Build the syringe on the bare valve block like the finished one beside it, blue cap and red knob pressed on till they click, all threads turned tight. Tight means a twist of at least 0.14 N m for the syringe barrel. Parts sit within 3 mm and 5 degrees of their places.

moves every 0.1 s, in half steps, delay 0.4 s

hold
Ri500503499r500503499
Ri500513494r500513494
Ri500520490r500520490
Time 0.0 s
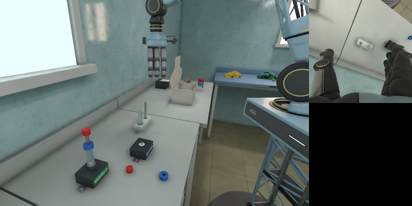C521 R502532461500600500506500400152t500408676i530590678m500590678r470590678e598412423

Ri500528482r500528482
Ri500522485r500522485
Ri500515489r500515489
Ri500508494r500508494
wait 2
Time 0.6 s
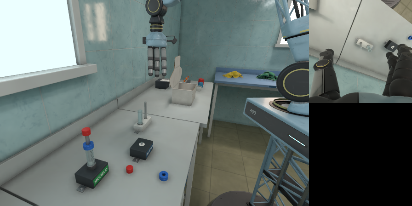C521 R502532461500600500506500400152t500407676i530613666m500590678r470613666e598412423

R497504498500496500500t500504500m500497500
R494510494500490500500t500507500m500493500
R487524487500476500500t500510500m500490500
R480536480500458500500t500511500m500489500
R476542475500444500500t500510499m500490499
R474544474500436500500t500508499m500490499
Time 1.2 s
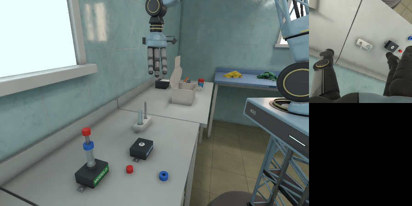C521 R501533461500600500509500400152t500409676i530624658m500588678r470624658e598412424

R476542475499434502500t500507499m500489499
R476542477499434502500t500506500m500489500
R478540479500434500500t500507500m500489500
R478540476498434499500t500507500m500489500
R476538475497434501500t500508500m500488500
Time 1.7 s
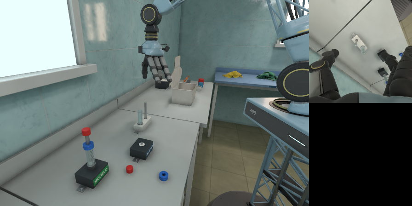C521 R496543455500600500552500415124t500424676i530624658m500571678r470624658e593415429

R478538479499434502500t500509500m500488500e478528541
R480540480500436500500t500509500m500488500e482536560
R480542480500438500500t500509500m500488500e485548581
R480540482499446502500t500509500m500488500e489558593
R487534484499458502500t500509500m500488500e494562594
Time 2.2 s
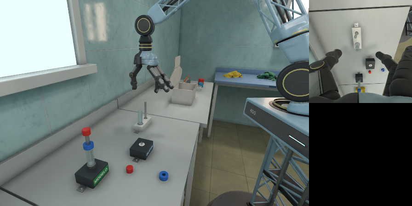C521 R490553449501600499592499462098t500433676i530624658m500555678r470624658e586421438

R490528486500466500500t500509500m500489500e498568592
R490528489500470500500t500510500m500495500e496576590
R490526493499476502500t500511500m500496500e496572579
R495520497499482502500t500512500e498558561
R498512496500490500500t500512500e499538535
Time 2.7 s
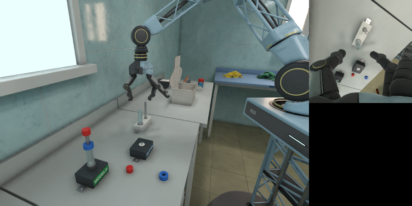C521 R485564444501600500599499511069t500445676i530624658m500537678r470624658e582434459

R499506497t500508500m500500501e499518516
Rt500508498i500499500m500486497r500499500
Rt500501500i500501499m500499500r500501499
Rt500503500
Rt500502500i500503497r500503497
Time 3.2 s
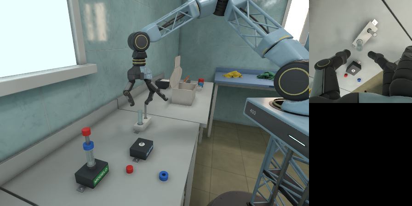C521 R483569443501600500596499528049t500460676i530624658m500532678r470624658e581451476

Rt500503500i500504496r500504496
hold
R500502500i500503497r500503497
R500510500
R498522499
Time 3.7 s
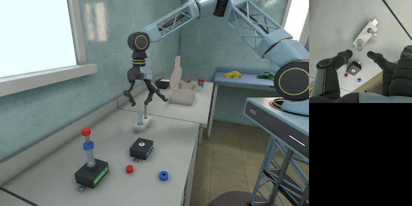C521 R483569443501600500596499528042t500465676i530621660m500530678r470621660e581451477

R496540499i500503497r500503497
R496556499
R498558499i500503497r500503497
R500548500i500503497r500503497
R500532500i500503497r500506494
R500520500i500503497
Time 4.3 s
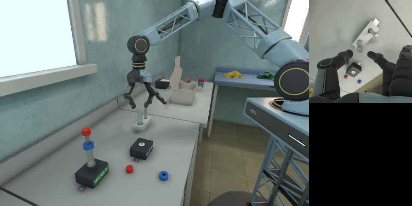C521 R483574443501600500596499528041t500466676i530620662m500531678r470620662e579454478

R500510500r500507494
Re501506506
R501500498r500503497
Ri500506495r500503497
R500500500r500503497
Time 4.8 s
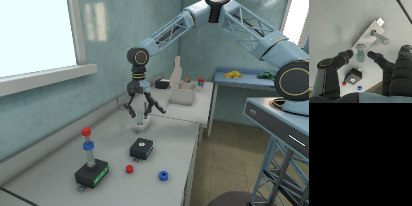C521 R482585443502600500596498528041t500466676i530617664m500531678r470618662e574459479

hold
Ri500505496
Ri500505496r500505496
Ri500506495m500499500r500503497
Rt500504500m500496500
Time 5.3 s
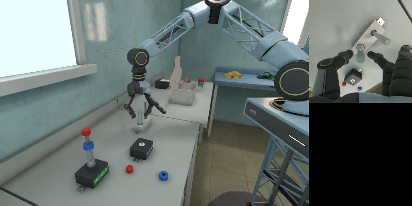C521 R482585443501600500596499528041t500466676i530617663m500531678r470621661e574459480

hold
Rt500504500m500496500
Rt500504500m500496500
Rt500504500m500496500
Rt500504500m500496500
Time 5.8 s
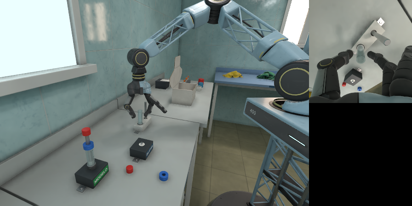C521 R482585443501600500596499528040t500467676i530623658m500530678r470624657e574459480

Rt500504500m500496500
Rt500504500m500496500
Rt500504500m500496500
Rt500504500m500495500
Rt500501500m500501500
Rt500503499i500499501m500494498r500498502
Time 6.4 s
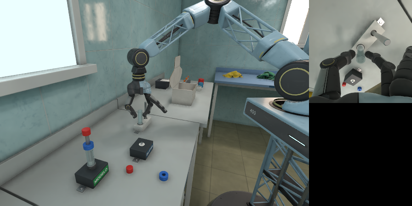C521 R482585443501600500596499528026t500473675i530625657m500523678r470625657e574459480

Rt500508497i500496504m500486494r500493506
Rt500512495i500492507m500479491
R500490500i500491507r500492506
R501478498t500512496i500492506m500481493r500492506
R502462489i500492506r500492506
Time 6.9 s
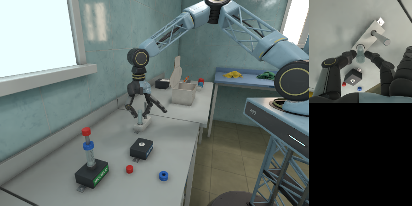C521 R482585443501600500596499528021t500476676i530625657m500521678r470625657e574459480

R503450473500498500500i500492505r500492505
R506450444i500492505r500492505
R510460416i500493505r500492505
R512474398500500500500i500492504r500492505e482472462
R514482394i500494503r500492505e477478461
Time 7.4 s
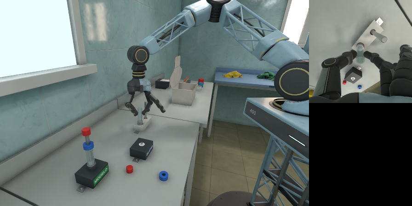C521 R482581442501600500596499528018t500478675i530614666m500519677r470613666e576457479

R514486394i500499500r500493504e474480459
R512486393i500497501e472482455
R512490401i500495502e470486459
R512498412e470490461
R507504438i500495502r500499500e475496472
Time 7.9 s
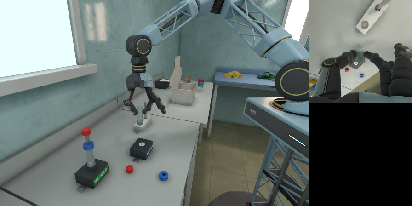C521 R485572420501600501596499528018t500477675i530601674m500519677r470602673e573449469

R505508463e483504486
R503508485
Rr500498500
hold
hold
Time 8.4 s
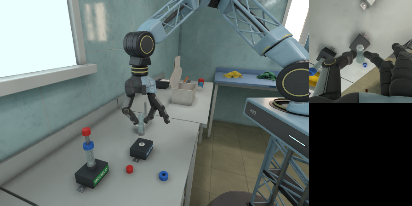C521 R488571396501600501596499528018t500477675i530596675m500519677r470597676e566445458

hold
R501508498
R502518497
R501522498
R500522500
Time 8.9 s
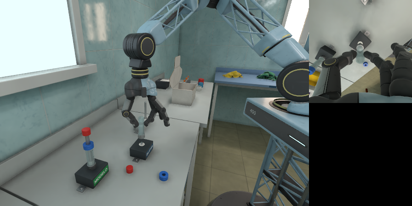C521 R488572394501600500596499528018t500477675i530595676m500519677r470594676e564446458

R500518500
R500514500
R500512500
R500510500
R500506500
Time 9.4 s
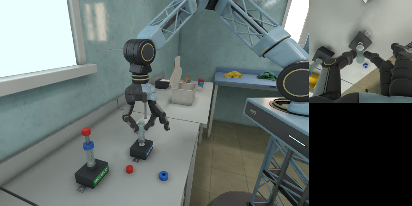C521 R488577394501600500596499528018t500477675i530595676m500519677r470594676e562447458

hold
hold
R501502498500514500500
R501502498500530500500
R501502498500556500500
R501500498500580500500e504470464
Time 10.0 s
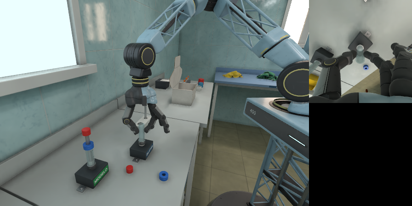C521 R488579394501600500596499528018t500477675i530595676m500519677r470594676e561448458

R500502500500592500500
R500502500502594501500
R500500500502596501500
R498502499500596500500
R498502499500596500500
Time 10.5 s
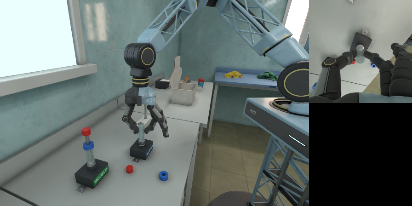C521 R488579394501600500599499489018t500477675i530595676m500519677r470594676e562444453

R498502499501596498500e500476452
R500502500501598498500
R499502502500598500500
R499502502500598500500
R497502501500600500500
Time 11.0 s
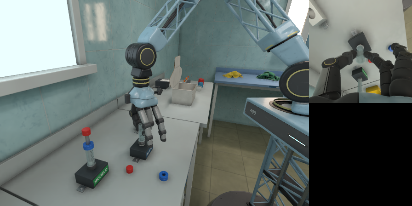C521 R488579394500600500554500416018t500478675i530595676m500519677r470594676e563434438

R499502502501600498500
R499502502501598498500e500488457
R499502502501598498500
R499502502500600500500
R499502502502600501500
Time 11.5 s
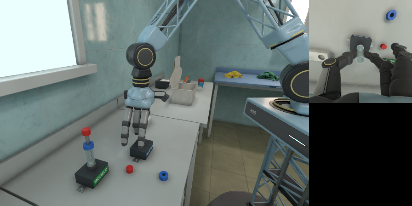C521 R488579393500600500466499406018t500478675i530595676m500519677r470594676e563428425

R499502502500598500500
R499502502501598498500e497496465
R499502502501598498500
R499502502500600500500
R501502503500600500500
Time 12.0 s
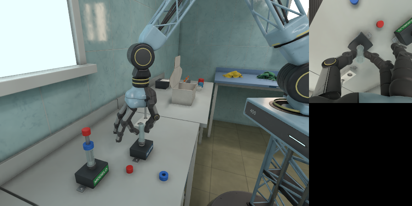C521 R488579393499600500404499471018t500477675i530595676m500519677r470594676e564425412

R501502503500598500500
R501502503501598498500
R501502503501598498500
R501504503503598499500
R502502501502600501500
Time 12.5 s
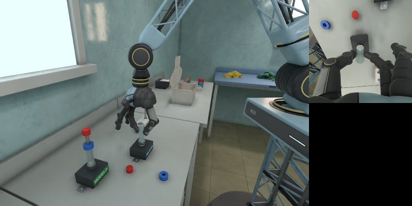C521 R488579394500600499419500559018t500477675i530595676m500519677r470594676e564424402

R500502500500600500500e499502466
R501502503500598500500
R499502502500598500500
R500502500501598498500
R500502500501598498500
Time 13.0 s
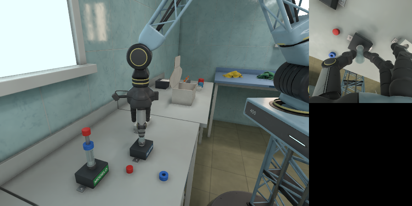C521 R488579394500600500499500600018t500477675i530595676m500518677r470594676e564423390

R500502500502596501500e498506463
R499502502502592501500
R499502502500570500500
R499502502500544500500
R499502502500520500500
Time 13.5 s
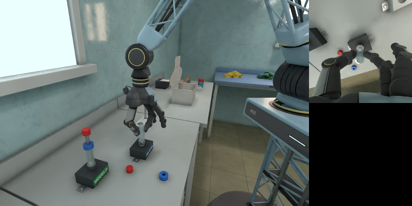C521 R488579394500600500579500561018t500477675i530595676m500518677r470594676e563424380

R499502502500506500500
hold
hold
R499502502500500500500t500507498m500490497
Rt500501500m500499500
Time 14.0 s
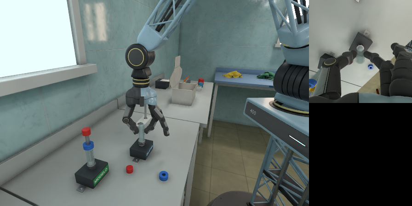C521 R488579394500600500599500510018t500477675i530595676m500519677r470594676e563425374

R499502502500502500500t500499500m500501500
hold
R500502500501502498500t500499500
R500502500t500498500m500500499
R500502500500488500500t500495500i500502499m500504500r500502499
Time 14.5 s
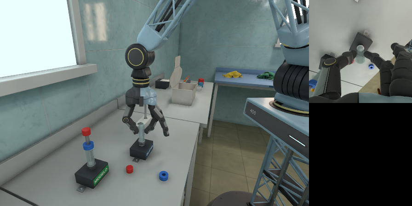C521 R488579394500600499600500509020t500477676i530595676m500520678r470594676e563425374

R500500500500470500500
R500500500500444500500t500497500m500504500
R499500497500420500500t500499500i500513493r500513494
R500500500499406502500i500520488r500520489
R499498502499400502500i500520488r500517490
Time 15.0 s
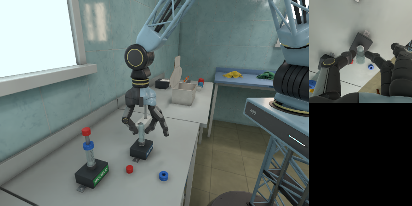C521 R488580394500600500599500513026t500474676i530595676m500523678r470595676e563425374

R500498500500400500500i500517488r500516489
R501500498500402500500r500511491e499496545
R501500498498402499500i500507494r500509493
R501500503498400499500
R500500500500400500500r500505496
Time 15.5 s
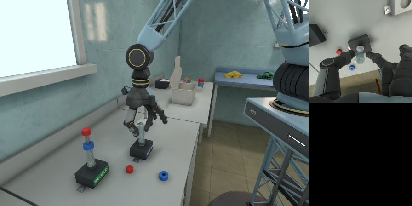C521 R488580394500600500560500580031t500472676i530615664m500526678r470613666e563424382

R501500498500402500500r500502498
R500500500498402499500r500501499
R500500500498400499500r500502498
R500500500499400502500i500501500
R500498500499402502500e503504547
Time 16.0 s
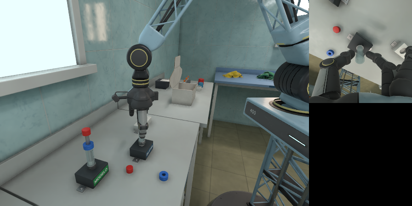C521 R488580394500600501471499596031t500472676i530624657m500526678r470624658e563423393

R502500501500402500500
R501500503498402499500
R500500500498402499500
R500500500500400500500
R500500500500400500500
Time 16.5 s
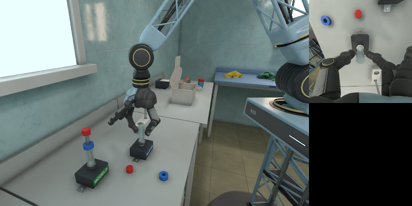C521 R488579394499600500406499534031t500472676i530625657m500526678r470623659e563424404

R501500498500402500500
R500500500500402500500e499514552
R500500500500402500500
R499500502498402499500
R500498500498400499500
